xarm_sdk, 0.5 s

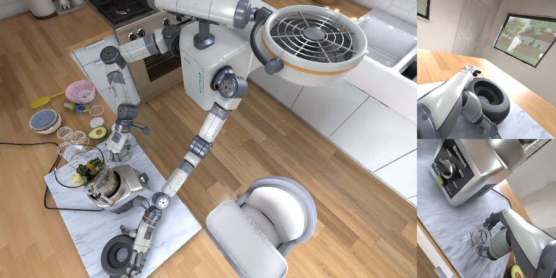R 490 -30 977, 6 -12 -99, 94 35 2, 48, tips 15 16 124, 24 78 125, 6 78 125, -10 40 65, -22 39 59. L 689 315 973, 88 -24 -42, -35 -92 -20, 96, tips 15 37 105, 21 -129 107, 3 -131 108, -13 -130 105, -31 -125 83. Camera 478 535 1825, -34 -38 -86, -77 64 1
right.set_servo_cartesian([490.0, -29.9, 976.8, 179.1, 7.9, 110.4])
right.set_gripper_position(422)
right.move_thumb(15.2, 15.6, 124.3)
right.move_index(23.5, 78.1, 125.3)
right.move_middle(6.5, 78.3, 125.0)
right.move_ring(-9.8, 40.3, 65.2)
right.move_little(-21.6, 39.4, 58.7)
left.set_servo_cartesian([688.7, 314.6, 972.5, -154.5, -62.4, -43.6])
left.set_gripper_position(850)
left.move_thumb(15.1, 37.1, 105.1)
left.move_index(21.1, -129.4, 106.9)
left.move_middle(3.5, -130.6, 107.8)
left.move_ring(-13.2, -130.3, 104.7)
left.move_little(-30.7, -125.2, 83.1)

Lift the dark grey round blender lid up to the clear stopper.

right.set_servo_cartesian([489.8, -29.9, 979.2, 179.2, 7.9, 110.4])
right.set_gripper_position(412)
right.move_thumb(15.3, 16.1, 124.3)
right.move_index(23.2, 77.0, 125.4)
right.move_middle(6.8, 78.7, 125.7)
right.move_ring(-9.8, 40.4, 65.3)
right.move_little(-21.6, 39.5, 58.6)
left.set_servo_cartesian([687.6, 312.3, 969.5, -151.6, -61.6, -46.2])
left.move_thumb(15.7, 36.2, 106.1)
left.move_index(21.0, -129.8, 107.5)
left.move_middle(3.4, -130.7, 107.7)
left.move_ring(-13.1, -130.3, 104.5)
left.move_little(-30.5, -125.5, 83.1)
